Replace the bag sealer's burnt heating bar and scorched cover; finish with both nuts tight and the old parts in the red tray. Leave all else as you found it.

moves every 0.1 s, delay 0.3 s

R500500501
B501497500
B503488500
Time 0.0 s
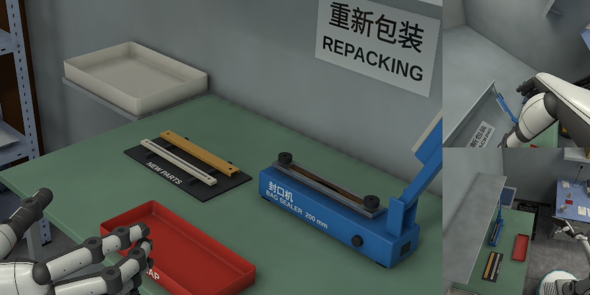C529 R459625430557489581581497442136t521485675i530648677m506649678r482650673l460647646e330594464

B507476500
B510464500
B513455500
R501500500 B515447500
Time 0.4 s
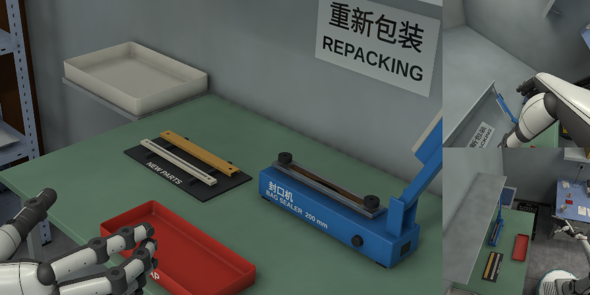C529 R462624429558489581581497442136t521484675i530648677m506649678r482650673l460647646e332594463

B517442500
B517440500
B517439500
B516441500
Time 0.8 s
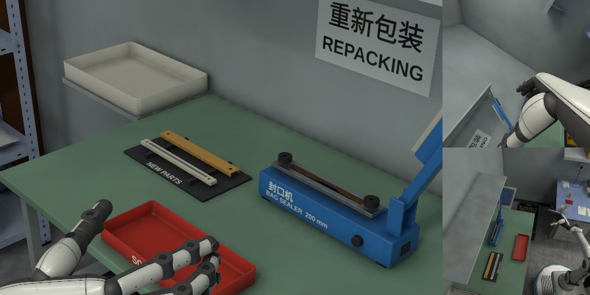C529 R483625422558489581581497442136t521484675i530648677m506649678r482650673l460647646e351594457

B516444500
B514450500
B512459500
B509470500
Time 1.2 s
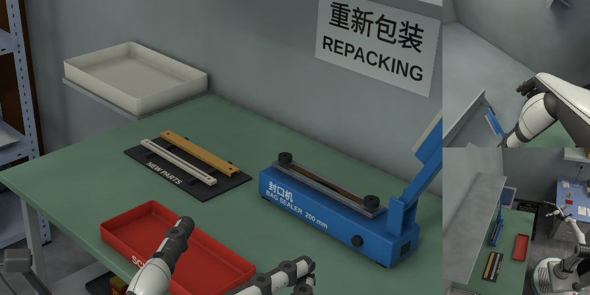C529 R509625413557489581581497442136t521484675i530648677m506649678r482650673l460647646e377594448

B505481500
hold
hold
hold
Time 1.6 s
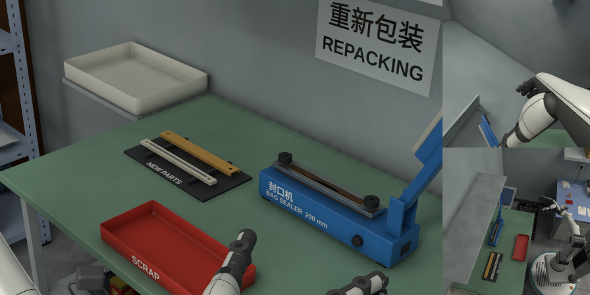C529 R525625407557489581582497442136t521484675i530648677m506649678r482650673l460647646e395594442

hold
hold
hold
hold
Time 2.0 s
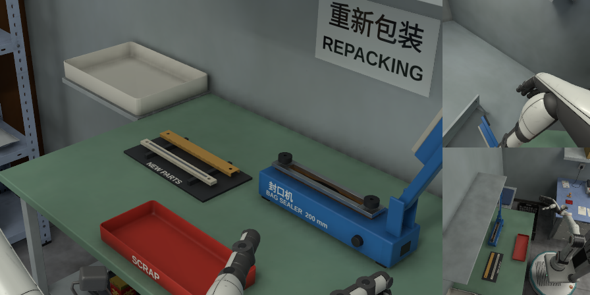C529 R525625407557489581581497442136t521484675i530648677m506649678r482650673l460647646e396594441

R500497501
R500491501e500491500
R499482501e500482500
R499477500e500478500
R500477500e499479501
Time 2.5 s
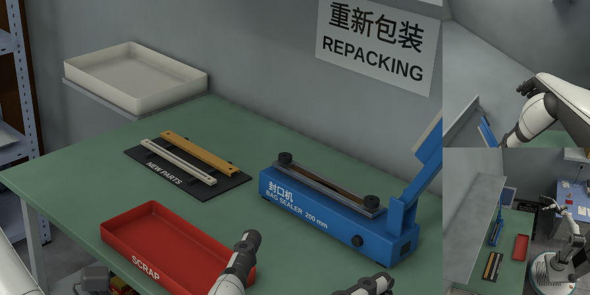C529 R525624407557489581581497442136t521484675i530648677m506649678r482650673l460647646e396592441

R500478501e500480500
R500483501e501480499
R500492501e501488498
hold
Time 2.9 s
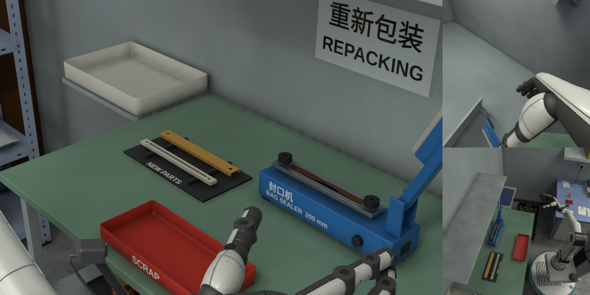C529 R525615407558489581581497442136t521484675i530648677m506649678r482650673l460647646e396585441

hold
hold
hold
hold
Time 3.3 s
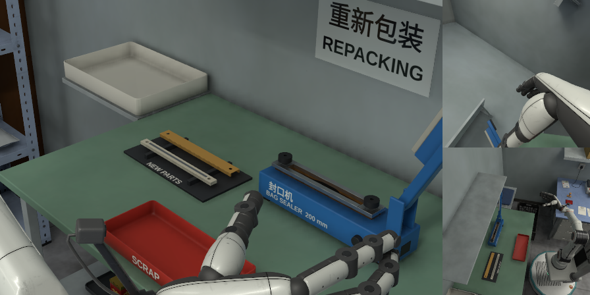C529 R525611407557489581581497442136t521484675i530648677m506649678r482650673l460647646e397580441

Rr500499500
Ri502500500m501500500r500474501l501492504
Ri503500500m502500500r501432485l504456509
Ri503500500m503500500r503413443l509416484
Rr503442428l509421443
Rr502480442l506461435
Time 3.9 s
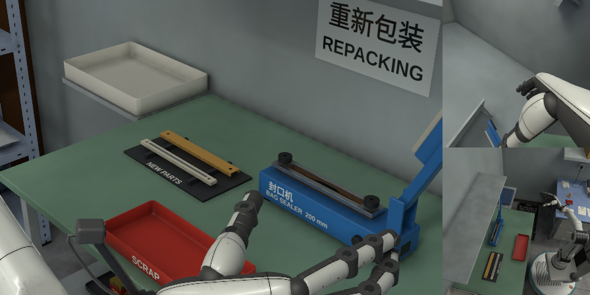C529 R525611407557489581581497442136t521485675i531648677m506649678r482632674l461641649e397580441

Rr501498480l502493461
Rr500500497l500503488
R500500502t500502501i500495501m500498500r500500497l501501494
R500501510497499500500t500507501i500489501m500492500
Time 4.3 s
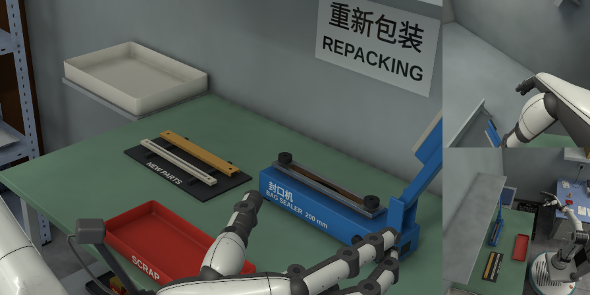C529 R525611407557489581581497442136t521484675i533648677m509649678r485557598l469554593e397580441

R501502519493497501500t500513501i500486500m500488500
R502503531489495501500t500514501i501489500m500488500
R502505539486494502500i501489500m500488500r500500499
R502507546485494502500i500487500m500488500
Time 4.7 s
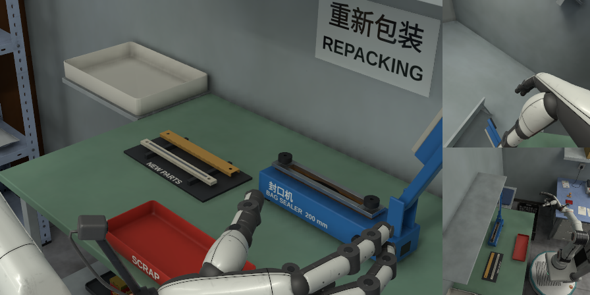C529 R526612409556491582582495443132t521488676i533639678m509644678r486557595l470556585e396580441

R503507550484493502500t500500498i500488500m500488500
R503507552484493502500t500501498i500488500m500488500
R503507552483493502500t500507499i500488500m500488500
R503508552483493502500t500511500i500488500m500488500
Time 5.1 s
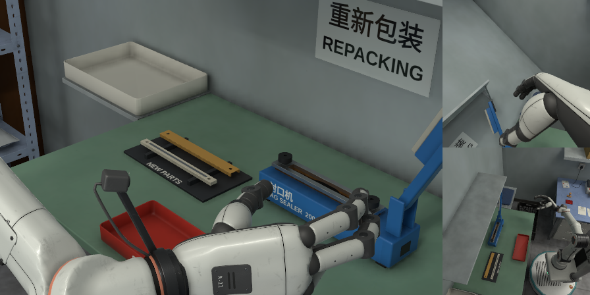C529 R527615427549510587587487452102t522502678i534623678m509628678r486557594l470556585e392580445

R503509552483493502500t500512500i500488500m500488500
R503509552482493502500t500512500i500488500m500488500
R503509552482493502500t500511500i500495500m500488500
R504510552483493502500t500511500i500495500m500494500
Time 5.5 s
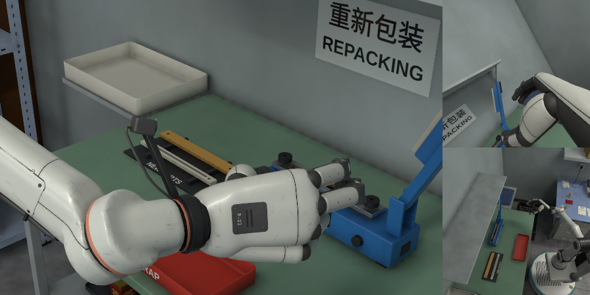C529 R528620451539533586592479466079t522509677i534608678m509612678r486557594l470556585e385581448

R504511554483493502500t500511500i500497500m500495500
R504512554482493502500t500511500m500497500
R503512553483493502500t500506500m500499500
R504514554483493502500t500510498i499494499m500494498r500501498l500500499
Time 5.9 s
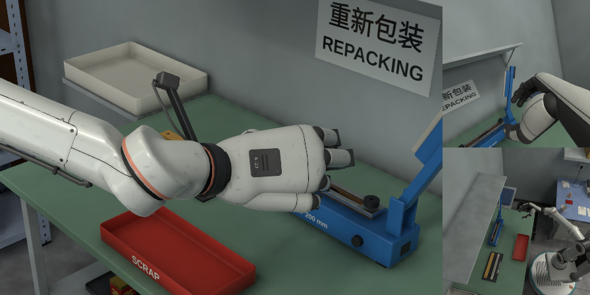C529 R529626473528556578596476483054t522524677i534598678m509600678r486557594l470556585e381581446

R504514554483493501500t500501500i500499500m500499500r500501500l500499500
R504514553484493501500t500501500
R503514553484493501500t501517496i499493498m500493498r500500498l501500498
R503515553484493502500t500503500i500502500m500501500r500499500l501500500
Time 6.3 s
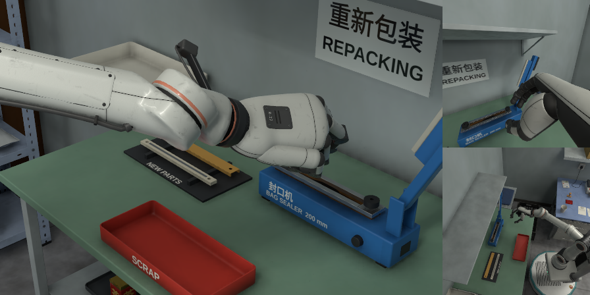C529 R530635499517578561597477502037t522536676i533593678m509594677r486557593l470556584e387580442

R504516553484493502500r500500501
R504517553484494501500
R504518555484493501500
R503518555484493501500
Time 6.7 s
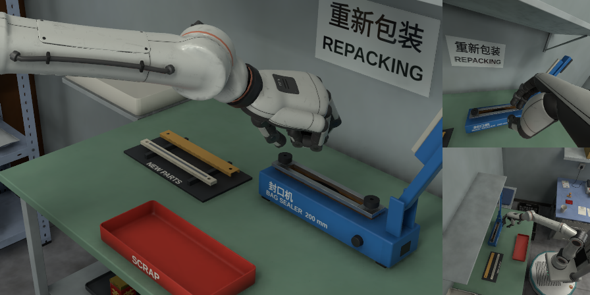C529 R531641519509589544597482516030t522542675i533593677m509593677r486557593l470555584e396580443

R503519554484493501500
R503518550486493501500
R502517544487494501500
R501517534490495501500
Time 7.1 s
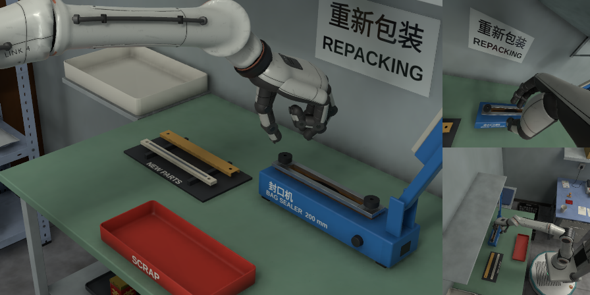C529 R532650542503598520595491529038t522537676i534596678m509596678r486557594l470555585e413583454

R501519523494497500500
R500518511498498500500
R500513503500499500500
R499507500
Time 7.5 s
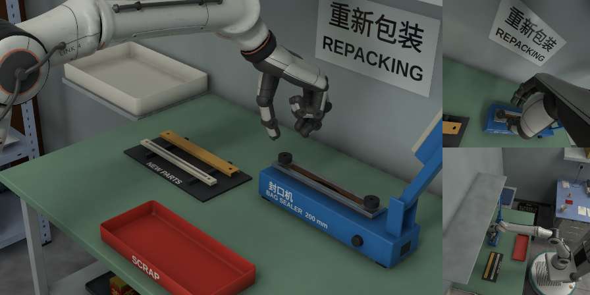C529 R533659559500600501593500538038t522537676i534596678m509596678r486557594l470555585e426590470

R499502499
hold
hold
hold
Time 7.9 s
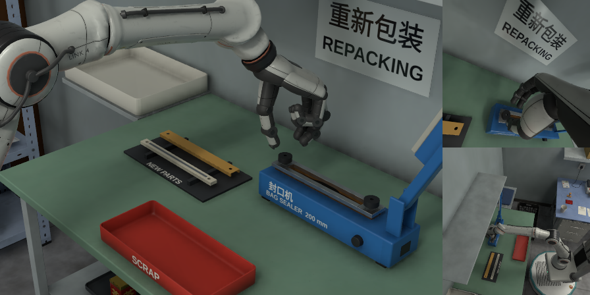C529 R533664560500600500592500539038t522537676i534596678m509596678r486557594l470555585e429593473

hold
hold
hold
R499498499
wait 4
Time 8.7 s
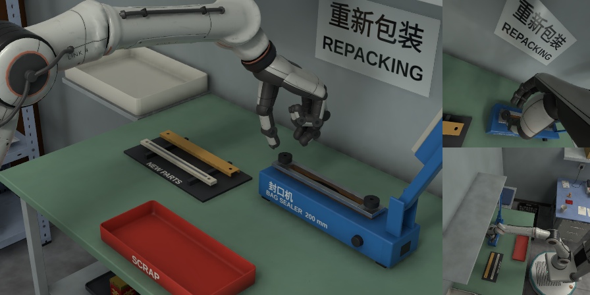C529 R533664560500600500592500539038t522537676i534596678m509596678r486557594l470555585e428592473

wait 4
R506502503
R513504506
R515507507
R513508506
R507509504
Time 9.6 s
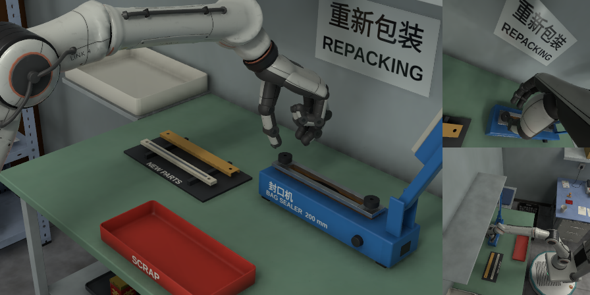C529 R535665561500600500592500539038t522537676i534596678m509596678r486557594l470555585e429593474

R502509501
R500507499
R500505499
R499503499
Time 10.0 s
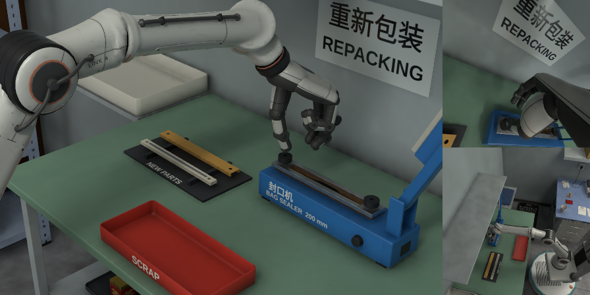C529 R540669564499600500592501539038t522537676i534596678m509596678r486557594l470555585e434597477

hold
hold
R496499498
R492496496500501499500t500506499i500497499m500497499r500500499l500500499
R485495493t501516497i499492499m500493498r500500496l500501497
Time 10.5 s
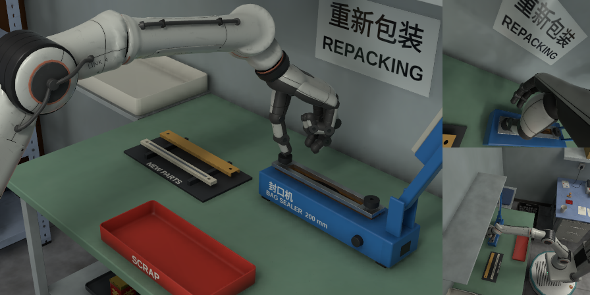C529 R540670564500600500592500539038t521537676i534596678m509596678r486557594l470555585e434597477

R481497492t502525493i499488497m500488496r500500496l501500496
R484503493t500494501i500502501m500502501r500500501l500500501
R490508496
R496510498r500500503
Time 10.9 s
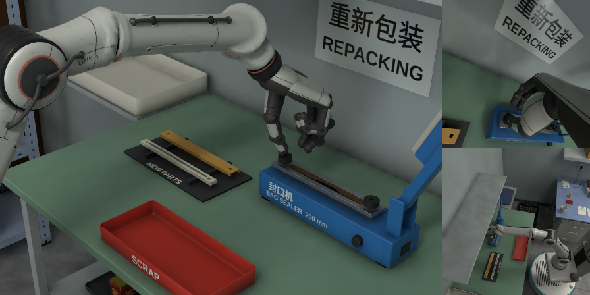C529 R535669562501600500592499538022t522548674i533591677m509591676r486557591l470556582e431595476

R499509499
R500505499
hold
hold
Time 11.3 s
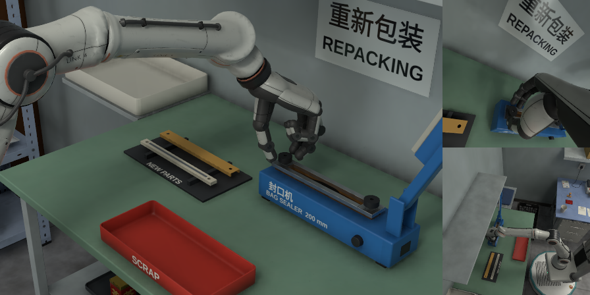C529 R532673561501600500592499538035t522539676i533595678m509595678r486557594l469555584e428592473

R499499499t500502500i500497500m500498500
Rt500504500i500495500m500496500
Ri500495500m500496500
Rt500503500i500495500m500496500
Rt500503501i500495500m500496501
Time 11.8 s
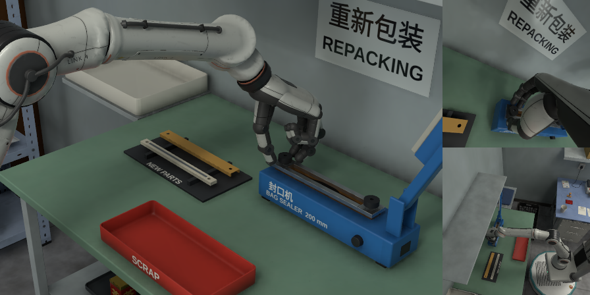C529 R532674561500600500592500538033t522539676i533593678m509594678r486557594l469555584e428592474

Ri500499500m500496501
Rt499503500m500495500
Rt499506499m500499499
hold
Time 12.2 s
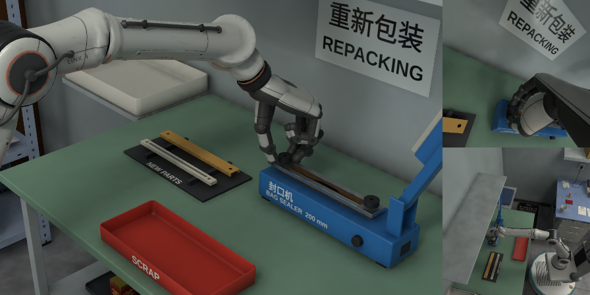C529 R532674561501600500592499538024t522543677i534589679m509589678r486557594l469555584e428592474

Rt500504499i500496499m500496498
Rt501511497i499492498m500491497r500501497l501501497
Rt502515495i499490497m500489496r500500496l501501496
R499499499500498500500r500500496
R499499499500489500500m500491497r500500496l501501496
R499499499500479501500t501516495i498491497m499490496r500500496
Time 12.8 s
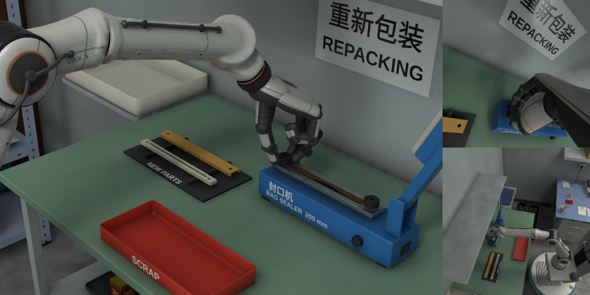C529 R532674561500600500592500538020t521546676i534588678m509587678r486558592l470556583e428592473

R499499499501475501500t501519494i498490497m499490496r500501496l501501497
R499499500501474501500t501520494i498488497m499488496r500501496l500501497
R499499499501474501500m500489496r500501496l500501497
R498499500501474501500i498487496r499501496l500501497
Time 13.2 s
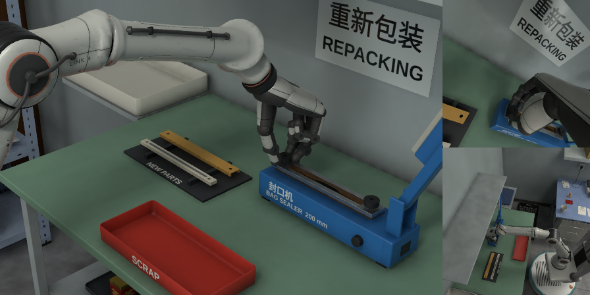C529 R532674560500600499582500557019t523547676i534588678m509586678r486557587l470557578e429592472

R498499500501477501500t499520493m500491496r499501497l500501497
R498499500501487501500
Ri498484494r500502498
hold
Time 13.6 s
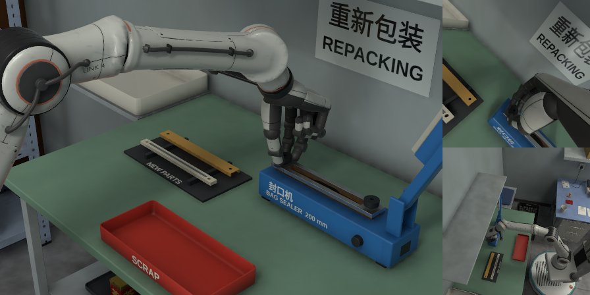C529 R533674560501600499556500583020t524547676i534590679m508585678r486559582l470559574e433594471

R497499500500499501500
Rt498521494i498484495r499501499
hold
Rt498512496i499490497m500495498
Rt500502499i500498499m500499499r501500500
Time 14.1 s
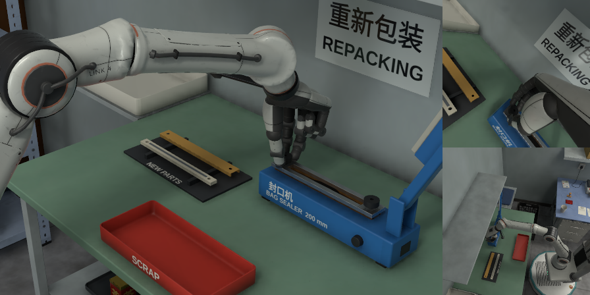C529 R533674560501600500550499587020t524547676i534591679m508585678r486560580l469559572e435595471

Rt501499500i500501500m500501500
R498499500t501499500i500502500m500501500
Rt501498500i499503500m500501500
Rt501498500i500503500m500502500
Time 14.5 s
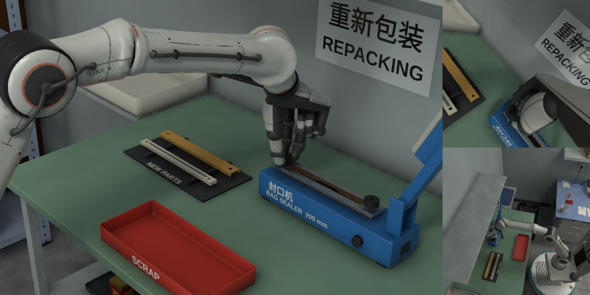C529 R532674560501600500549499587021t523546676i534591679m508586678r486561580l469559572e436595471

Rt500495500i500503500m500507500r499499502l500498503
Rt498496500i500501500m501508500r500495505l500498505
Rt498497500r500498508l501496506
Ri500499499m501501500r500499506l501498507
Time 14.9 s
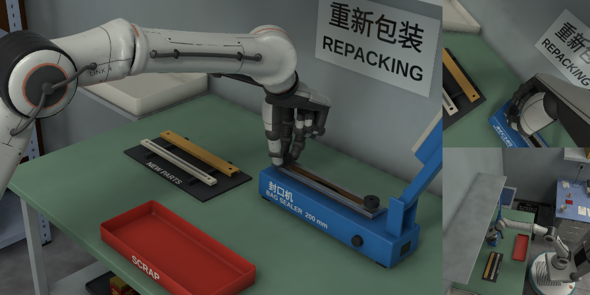C529 R532674561500600500549500587027t524543676i534595679m508589678r487561580l469559572e436595471

R500499499500504500500t499499500r500500504
R499499499500515500500r499500503l500501504
R499499495500522500500m500499500r500500503l501500503
R500497485500521499500r500500503
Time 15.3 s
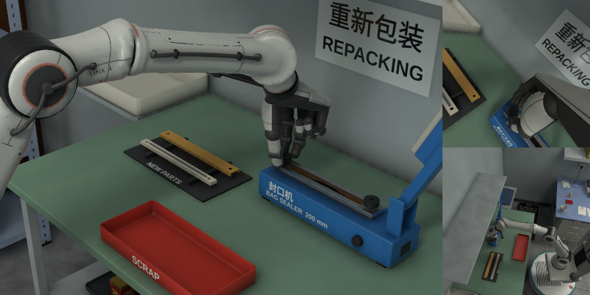C529 R532674561500600500550500587034t522540676i534595678m509596678r486557588l470555580e436595471

R497497486500516499500r500500503
R483498505i499497500
R479500524i498492499
R497500529499500500500i498492499m500496499
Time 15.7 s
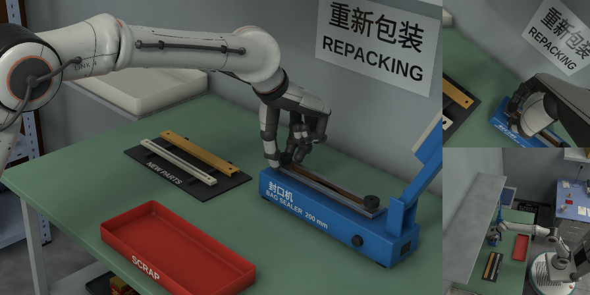C529 R532674557500600501572499569039t522539676i535599679m510599679r486557592l470555584e431592469

R518500517i500498500m500492498
R530499491i500501500m500498499
R522499473
R502499467t493505499i500501500m500501500
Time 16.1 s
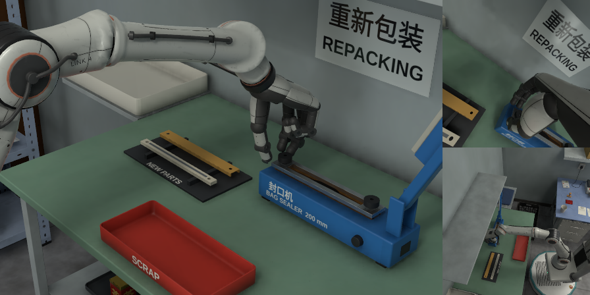C529 R530674566500600500575500566034t521539676i533593678m509595678r486557593l470555584e430592472

R481500481t495507499
R468498508t499502500
R474499527t501500500
R496501531i500491498
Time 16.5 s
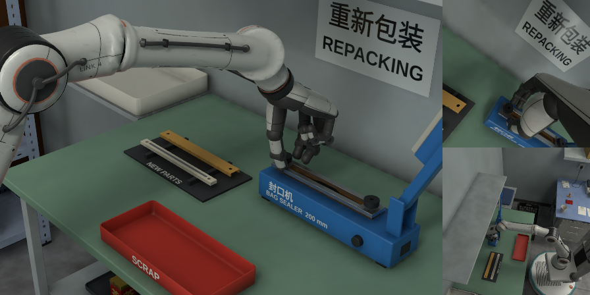C529 R533674556500600501575499566036t520539676i534599679m509594678r486557593l470555584e430591469

R517502518i500498499m500493498
R530500491m500498500
R523498472
R502498467t493505499
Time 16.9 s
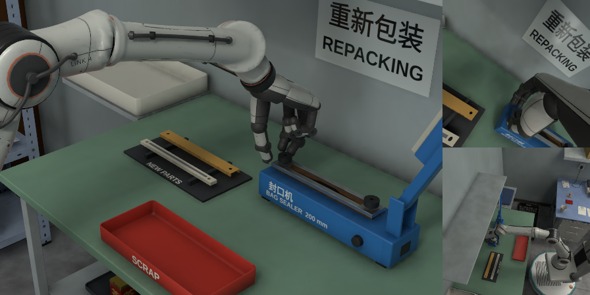C529 R531674566500600500575500566034t521539676i534593678m509594678r486557593l470555584e432594474

R480499482t495508499i500501501
R468498509t499502500
R474500527m500501500
R496501530t501499500i499492498
